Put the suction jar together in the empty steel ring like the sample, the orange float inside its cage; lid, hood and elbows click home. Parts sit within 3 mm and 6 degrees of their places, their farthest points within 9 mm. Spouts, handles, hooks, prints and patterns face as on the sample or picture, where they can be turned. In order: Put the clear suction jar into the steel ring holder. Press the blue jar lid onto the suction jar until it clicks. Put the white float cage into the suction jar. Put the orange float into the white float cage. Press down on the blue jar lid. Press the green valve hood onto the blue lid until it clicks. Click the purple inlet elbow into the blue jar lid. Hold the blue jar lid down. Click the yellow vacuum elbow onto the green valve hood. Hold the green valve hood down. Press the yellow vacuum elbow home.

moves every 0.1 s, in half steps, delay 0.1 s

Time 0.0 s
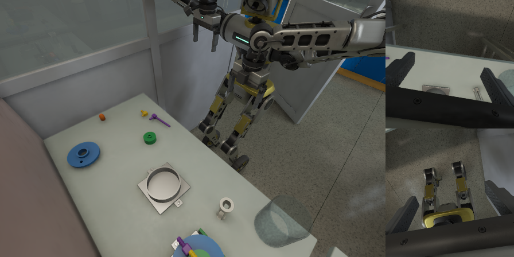C549 R517588445500600500437500578110e473545501 L550604375500600500563500422110e620540360

hold
B500500503
B502500511
B503500521
B505500532
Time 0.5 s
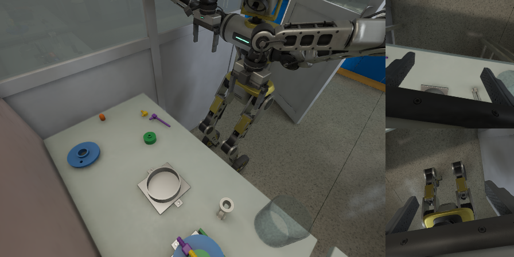C549 R518588442500600500435500576110e472545497 L553604373500600500565500424110e623540360

L502500499 B506500543
B507500552
R501500497 B508501560
B510501566
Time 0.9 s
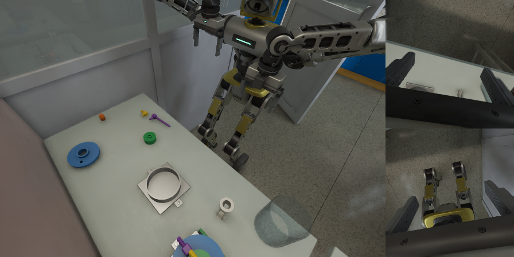C549 R520588431500600500424500565110e467545478 L566604368500600500576500435110e637540366

L502500499 B511501572
B511501577
B511501580
B511500581
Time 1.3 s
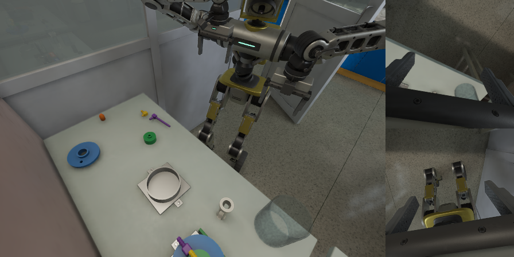C549 R528588415500600500412500547110e465545449 L586604364500600500589501454110e656540377

B511500580
B511501578
B511501575
B510501570
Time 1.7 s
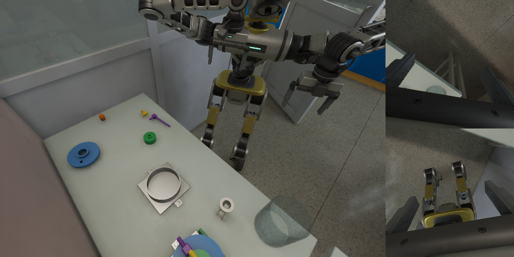C549 R539588400500600500403500525110e470545418 L608604364499600500597501476110e673540394

B509501564
B508500557
B507500548
B506500539
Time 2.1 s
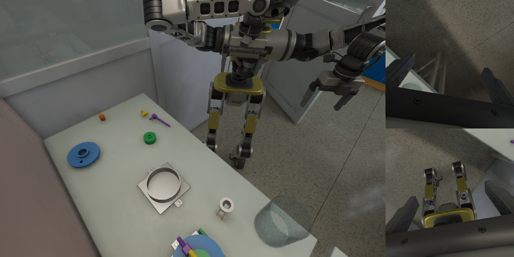C549 R549588391500600500400500508110e478545397 L623604368499600500600501493110e682540408

R498500501 B504500528
L499500498 B502500518
L497500499 B502500507
R498500501 B509500501
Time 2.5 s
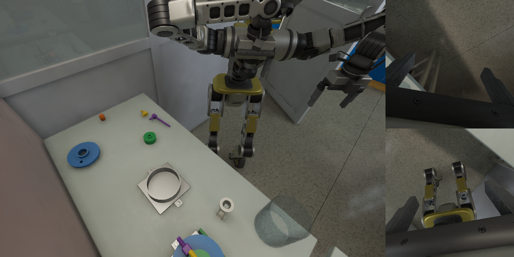C549 R553588389500600500400500501110e482545390 L628604369500600500600500499110e684540413

B523500499
B538500500
B550500500
B556500500
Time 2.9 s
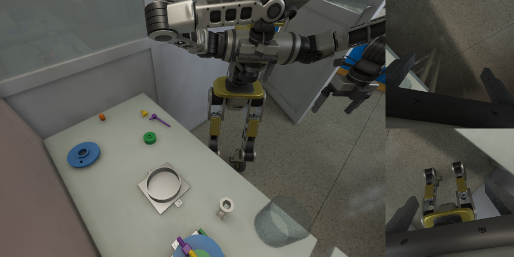C549 R552588375500600500400500502110e481545376 L628604355500600500600500499110e684540399

B555500499
B548500499
B536500500
B521500500
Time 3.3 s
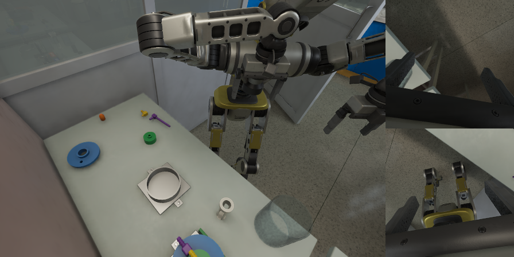C549 R552588353500600501400500502110e481545356 L627605333500600500600500498110e683540378

B507500498
B502500490
B505500478
B510500464
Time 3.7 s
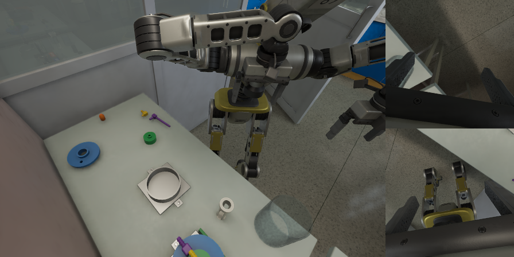C549 R550588352500600500400500505110e479545356 L624604330500600500600500495110e682540372

L497502495 B515499453
L497500499 B518499443
R498500501 B521499435
B522499429
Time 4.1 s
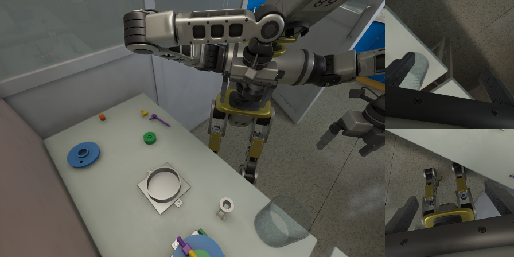C549 R539588349500600500402500521110e469545365 L608604315500600500598500479110e672540347

B524498425
R498500501 L497500499 B524498423
B524498422
B523499425
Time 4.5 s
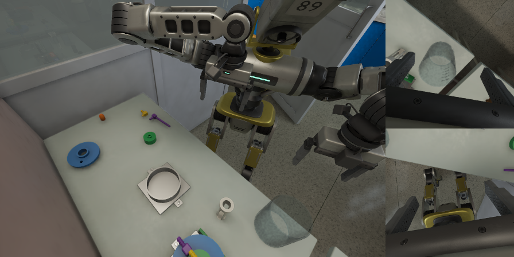C549 R522588349500600500410500543110e458545380 L582604300500600500591500458110e652539317

B522499429
B519499436
B517499444
L503500501 B514499454
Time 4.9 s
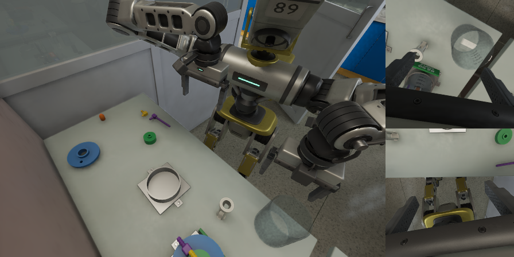C549 R509588352500600500420500559110e452545395 L558604292500600500581500441110e629539295

L503500501 B511499466
R502500499 L503500501 B507500478
B503500490
hold
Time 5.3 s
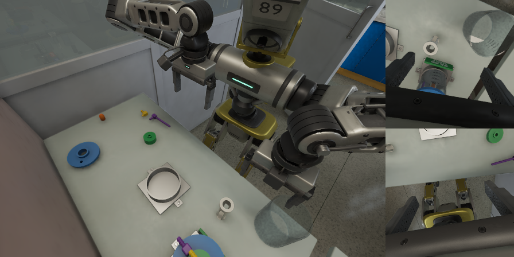C549 R504588353500600500424500565110e450545401 L549604290500600500576500435110e620539288

hold
L502500499
R499500498
L500500500
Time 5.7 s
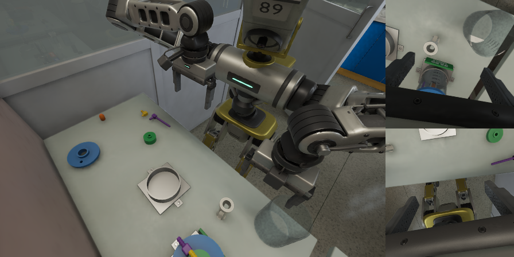C549 R504588353500600500424500565110e450545400 L549604290500600500576500435110e621540288

hold
hold
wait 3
L503498496500498500500
L506496493498496501500
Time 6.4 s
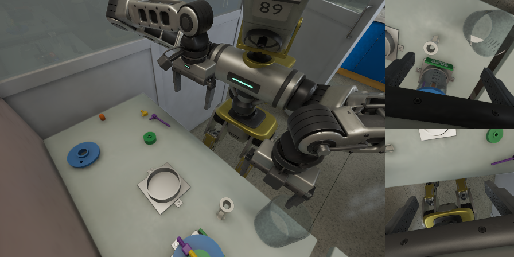C549 R504588353500600500424500565110e450545400 L549604290500600500576500435110e621540288

L509494491498494501500
L512494488498492501500e513496509
L515492484498490501500e517494512
L518488483496490502500e521498512
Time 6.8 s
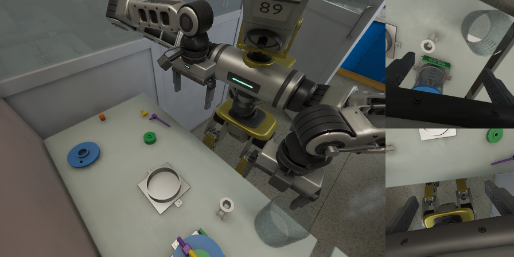C549 R504588353500600500424500565110e450545400 L551603288499600499579500439110e624539290

L522486481496488502500e526500512
L524486480497486504500e527500516
L527486477499484503500e530502517
L531486477499482503500e533504518
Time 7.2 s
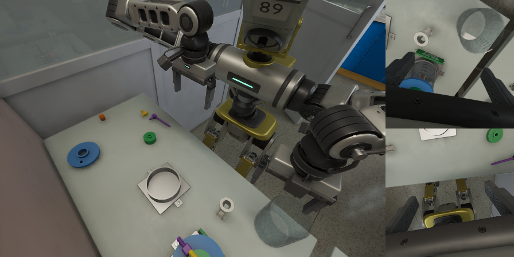C549 R504588353500600500424500565110e450545400 L556600284497600497585501447110e630540293

L534484478498480505500e536506521
L535484479498480505500e539510522
L536486479501480506500e538514520
L536488479502480508500e538516520
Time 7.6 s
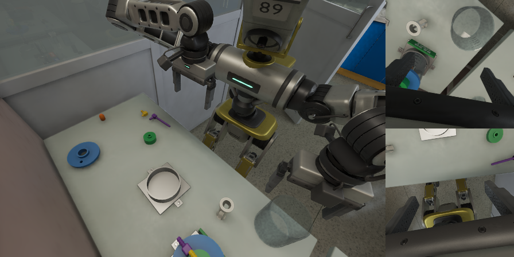C549 R504588353500600500424500565110e450545400 L563597279494600496591504460110e638542297

L538488482502480508500e541520521
L539490484503480507500e540524519
L537492485504480509500e537528518
L534496488505480511500e537532518
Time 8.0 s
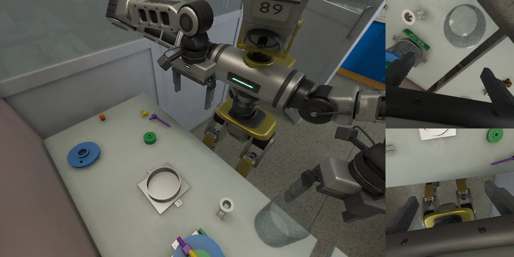C549 R504588353500600500424500565110e450545400 L571595275488599497596511474110e647547301

L532500492508482512500e534536515
L528502494508484512500e530538512
L524504495510486511500
L519506498510486513500
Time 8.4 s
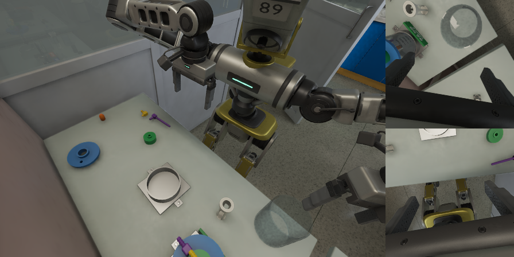C549 R504588353500600500424500565110e450545400 L578595273479598500597521487110e654556304

L513508499512488512500e520546500
L509508500512492512500e513548494
L503510501511496510500e509548491
L498510505511498510500e503548488
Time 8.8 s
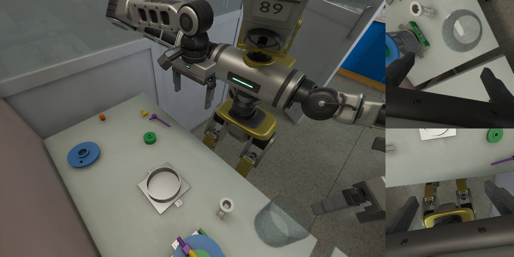C549 R504588353500600500424500565110e450545400 L580596273470595507595531497110e657566303

L492508506511498510500e496546482
L485508507511500508500e493542479
L481506507510504507500e489536476
L479504507509506505500e486530474
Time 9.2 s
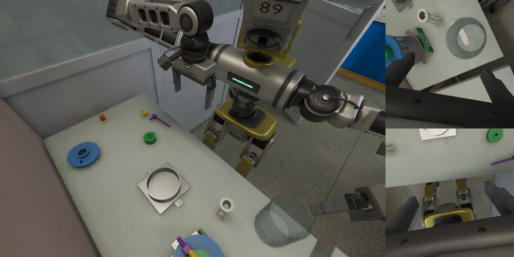C549 R504588353500600500424500565110e450545400 L578598274463592515593537500110e656575299

L477502508508508503500e480524472
L476500509505508502500e480518472
L475498512504508500500
L474494510504510498500
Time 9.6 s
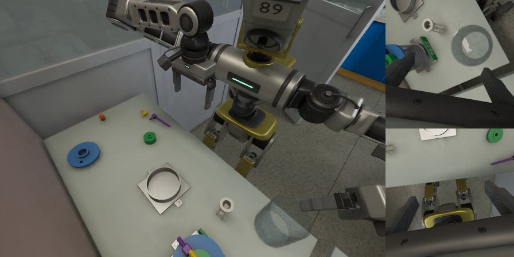C549 R504588353500600500424500565110e450545400 L573598276463590521592539496110e651579293

Re500500500 L476494509503510496500e470502470
L477492508499510494500e471492476
Re500500500 L478488510497510493500e471482476
L479486507496508491500e473480480
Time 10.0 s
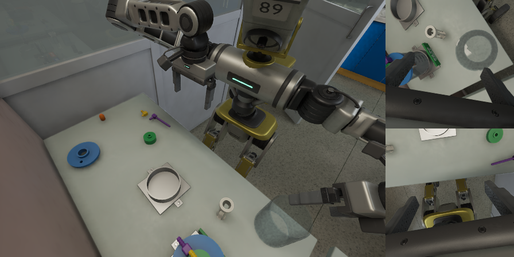C549 R504588353500600500424500565110e450545400 L568597278468591525593535490110e645579287

L485486505496506491500e474480481
L486486504493506490500e475478483
L488484503493506490500e479472488
L493482503492504488500e480470490
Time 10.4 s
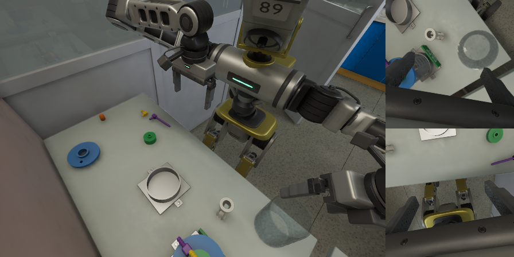C549 R504588353500600500424500565110e450545400 L564594279476594522595528484110e640574284

L496482502492502488500e481468493
L497484499490502489500e485468496
L499484498490500489500e486468498
L502484499490498489500e487468500
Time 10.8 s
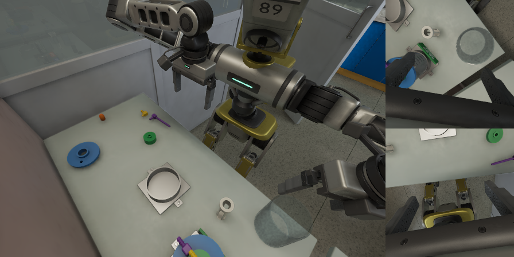C549 R504588353500600500424500565110e450545400 L564590280484597516596519480110e636567283

L504484498490498489500e488466503
L505484497490498489500e491470504
L505484497491498491500e494474505
L505484496492498493500e494472507
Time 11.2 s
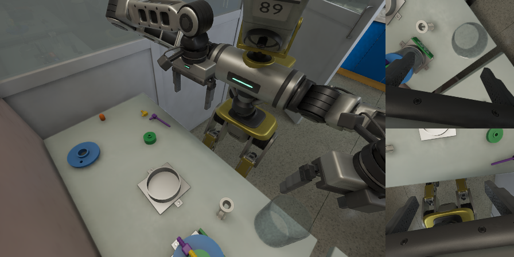C549 R504588353500600500424500565110e450545400 L564586279492599509598509481110e634561284

L505486496492496493500e496476506
L507488497492496493500e496480506
L507490497493496494500e499484507
L505490497496498495500e501486506
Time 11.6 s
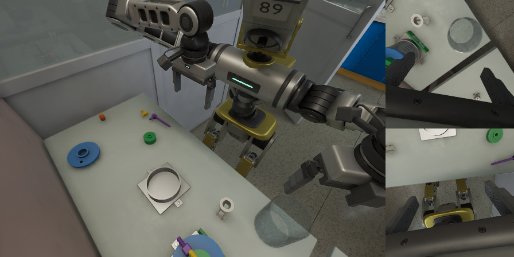C549 R504588353500600500424500565110e450545400 L566584278497600503599503483110e634556285

L504492498496498497500e500488504
L504494498496498497500
L503496501
hold
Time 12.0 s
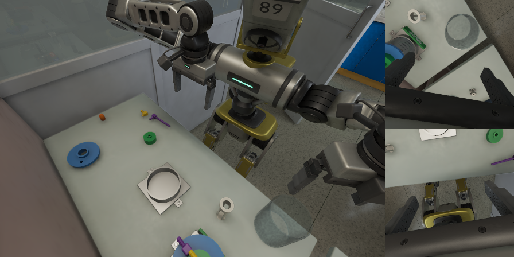C549 R504588353500600500424500565110e450545400 L567582278500600500599500485110e633554286

L500500500
hold
hold
R473514499500500500460 L516524501500500500460
R445530499500500500460 L532550503500500500460
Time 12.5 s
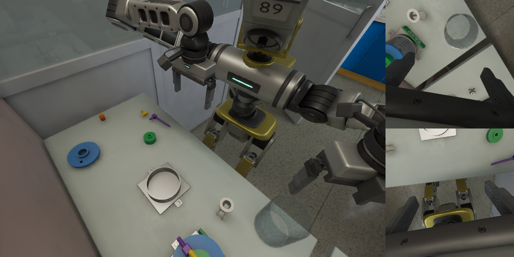C549 R502589353500600500424500565095e449546401 L568584278500600500599500485099e635556286

R422544499500500500473 L545572506500500500460
R411550498 L554584506500500500465
R404554498 L558588506
R404554498e480546551 L556590507
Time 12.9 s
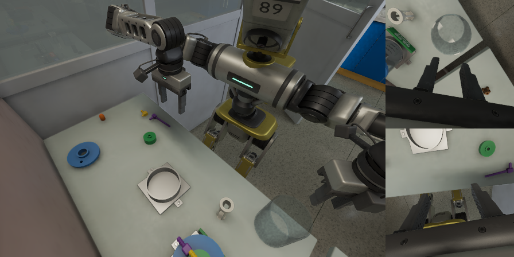C549 R484599353501600500424500565068e443558411 L579601279499600500599501485036e646572289

R404554498 L554590506499500498500
R404554498500504500500 L551588505
R403554496500510500500 L537580505
R403554496501514502500 L523566502
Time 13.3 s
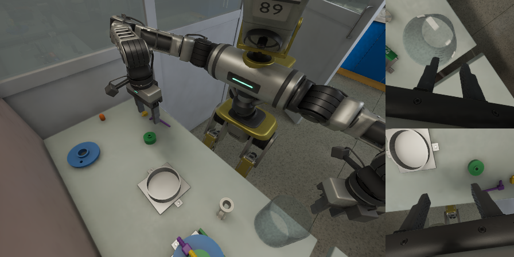C549 R463611353501600500426501568068e440567420 L589619280500600500599500485036e655588298

R403554496499518503500 L509538500
R403552496498518501500 L503514501
R402552497500518500500
R403554496501518502500e498516501
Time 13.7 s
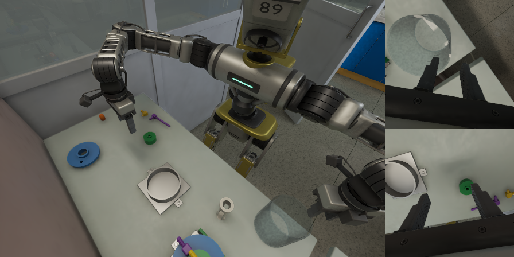C549 R442622352501600500436500577068e439573424 L590625281500600500599500485036e657591301

R405554496499518503500e498512496
R405552496498518501500
R403554496498518501500
R403554496501518502500
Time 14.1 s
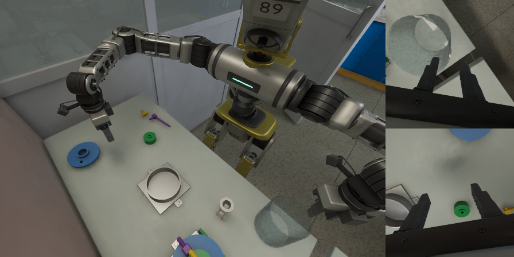C549 R421634352501600500446500584068e439577422 L590624281500600500599500485036e657591301

R403554496501518502500
R404554494498518501500
R407558495498520501500
R413560494498518501500
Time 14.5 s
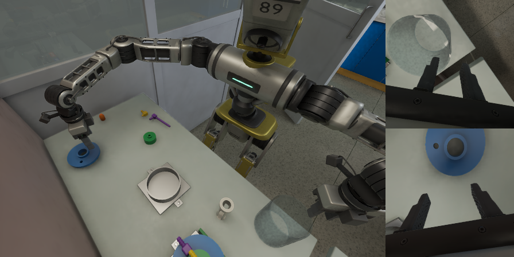C549 R401647352501600501459500591068e438582413 L590624281500600500599500485036e657591301

R433560494499516503500
R455554494499512503500
R478532495498506501500
R493510494
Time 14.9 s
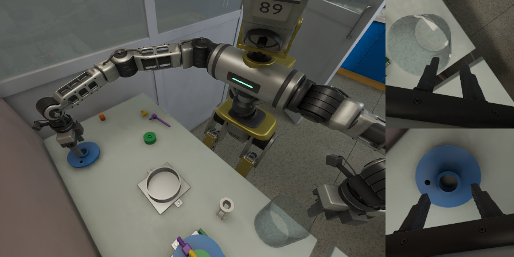C549 R390657352500600500466500594068e440589402 L590624280500600500599500485036e657591301

R500500496
hold
hold
hold
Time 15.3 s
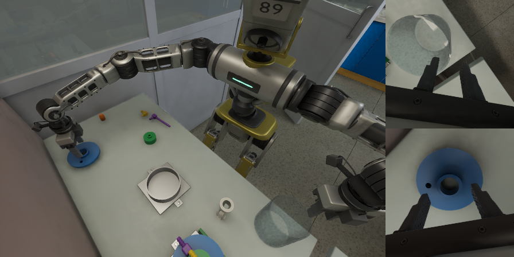C549 R390657351500600500466500594068e440589402 L590624280500600500599500485036e657591301

hold
R499498498
hold
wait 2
L500526500
